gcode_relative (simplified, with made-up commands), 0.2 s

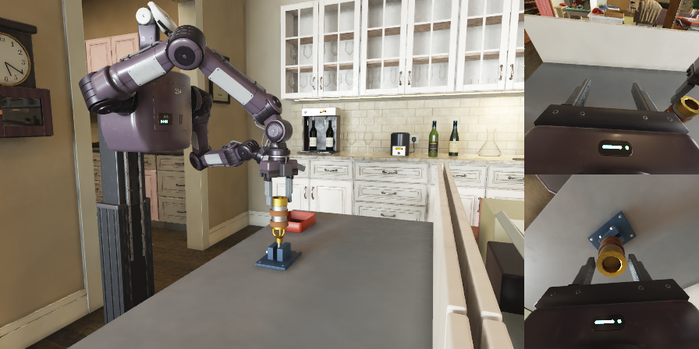R 524 21 192, 0 0 -100, 49 87 0, 61. L 500 232 260, 95 0 -31, 0 -100 0, 76. Base. Camera 977 -976 420, -45 88 -14, 89 45 -1

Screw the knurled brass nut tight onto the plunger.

T1 G91 G1 X0.3 Y0.4 Z0.3 A-0.1 B0.0 C0.3 S46.1
